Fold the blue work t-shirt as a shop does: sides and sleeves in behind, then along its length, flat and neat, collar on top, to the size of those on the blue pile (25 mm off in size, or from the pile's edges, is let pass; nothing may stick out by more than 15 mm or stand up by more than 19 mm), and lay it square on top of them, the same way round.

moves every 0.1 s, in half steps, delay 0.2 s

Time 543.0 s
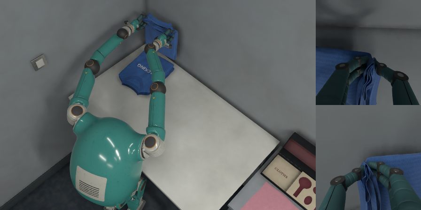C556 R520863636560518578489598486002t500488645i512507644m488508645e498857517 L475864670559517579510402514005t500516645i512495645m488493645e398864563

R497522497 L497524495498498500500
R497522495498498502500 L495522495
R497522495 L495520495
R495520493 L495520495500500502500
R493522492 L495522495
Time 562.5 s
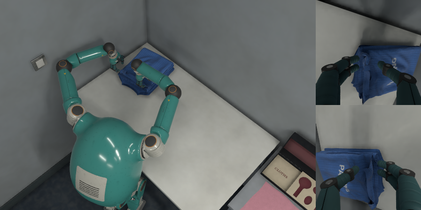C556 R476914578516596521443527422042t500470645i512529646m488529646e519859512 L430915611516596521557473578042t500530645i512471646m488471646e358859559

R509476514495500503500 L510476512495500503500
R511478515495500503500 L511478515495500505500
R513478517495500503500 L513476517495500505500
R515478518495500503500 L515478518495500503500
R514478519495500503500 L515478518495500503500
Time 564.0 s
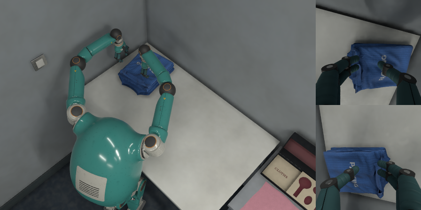C556 R482901587508599512442514420042t500470645i512529646m488529646e511855514 L437903620509599511559486579042t500530645i512471646m488471646e379855563

R503518525504502501500 L514516511502500498500
R503522531504500501500 L517522514
R501528533506500501500 L519528514502500498500
R503532533508500502500 L519532514505500497500
R504536529508500502500 L517534514505498497500
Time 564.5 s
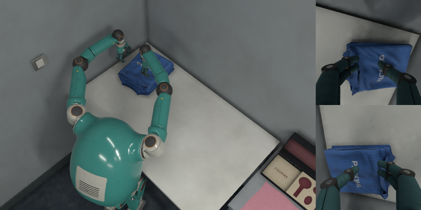C556 R483905593508599514441516421042t500470645i512529646m488529646e507857515 L441907623510599513559484579042t500530645i512471646m488471646e382857563

R501536525508500502500 L516534510505500497500
R502536521508500502500 L513536507505500497500
R501538515508500502500 L509538506
R500540508506500501500 L505538503502500498500
R501540504 L502540500
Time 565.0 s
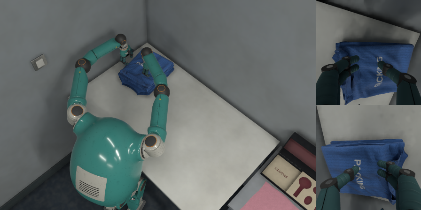C556 R484915600506598521440520422042t500470645i512529646m488529646e503863517 L445916626512598517558479579042t500530645i512471646m488471646e385862564

R498536502500500502500 L500536500500500500500
R497534497499500504500 L498534500498500502500
R498526498497500503500 L498526498497500503500
R500518498 L498518498
R498508498 L498508500
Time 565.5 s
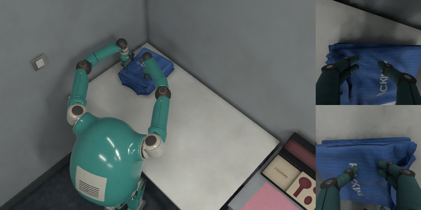C556 R483926600504597522440520423042t500470645i512529646m488529646e505869517 L445926626512598516558480579042t500530645i512471646m488471646e385867565

R500502500
hold
R500500500 L500500500
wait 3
R498500498 L498500498498500500500
R497502495498500502500 L497500495498500502500
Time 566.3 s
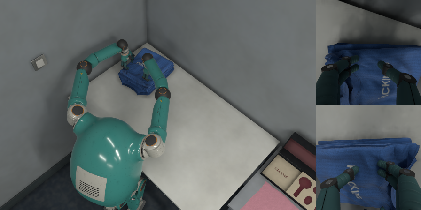C556 R483927600503598521440519422042t500470645i512529646m488529646e505871517 L445928626511598516558481579042t500530645i512471646m488471646e385868565

R495502493497500503500e502494500 L493500492495500503500
R492502492497500503500 L492500490495500503500
R490502490495498503500 L492500488495500503500
R489506485495498505500 L490502488493500503500
R489502485495500505500 L492502488493500503500
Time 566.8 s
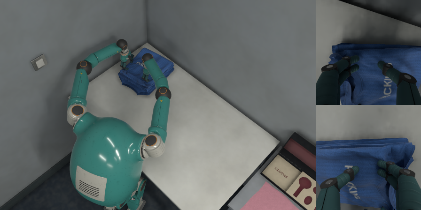C556 R482927599502598520439517422042t500470645i512529646m488529646e506870517 L444928624510599513559484579042t500530645i512471646m488471646e385867564

R489502485495500505500 L494502489495500505500
R487502485495498505500 L492502490495500505500
R489502485493498505500 L494500490495500503500
R492502488 L493500492495500503500
R492502490495500503500 L495502493495500503500
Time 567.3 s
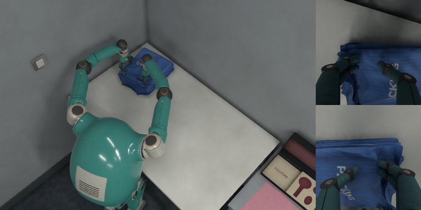C556 R479928595497599515440510421042t500470645i512529646m488529646e508871517 L442928621506600508559490580042t500530645i512471646m488471646e385867565

R495500493 L497502495495500503500
R495500495498500502500
L498500500
hold
hold
